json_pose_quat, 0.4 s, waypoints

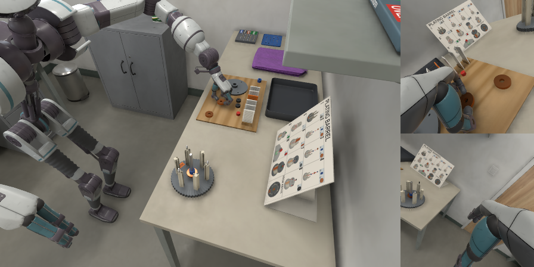R 516 -496 339, 0 0 -100, 100 0 0, 119, tips 21 -14 152, 30 130 154, 6 130 155. L 746 410 20, -1 -6 -100, -91 40 -2, 20, tips 25 -30 134, 26 -87 135, 9 -54 82. Base. Camera 915 -585 844, -20 65 -73, 96 27 -2
{"right": {"position": [0.516, -0.496, 0.339], "rotation": [0.000, -0.707, -0.707, 0.000], "gripper": 0.119, "thumb": [0.021, -0.014, 0.152], "index": [0.030, 0.130, 0.154], "middle": [0.006, 0.130, 0.155]}, "left": {"position": [0.746, 0.410, 0.020], "rotation": [0.019, 0.545, -0.838, 0.023], "gripper": 0.020, "thumb": [0.025, -0.030, 0.134], "index": [0.026, -0.087, 0.135], "middle": [0.009, -0.054, 0.082]}, "base": [0.000, 0.000, 0.000]}

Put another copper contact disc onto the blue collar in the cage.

{"right": {"position": [0.515, -0.496, 0.340]}, "left": {"position": [0.745, 0.370, 0.077], "rotation": [0.020, 0.542, -0.840, 0.020], "gripper": 0.006, "thumb": [0.026, -0.050, 0.126], "index": [0.029, -0.067, 0.127], "middle": [0.009, -0.056, 0.079]}}
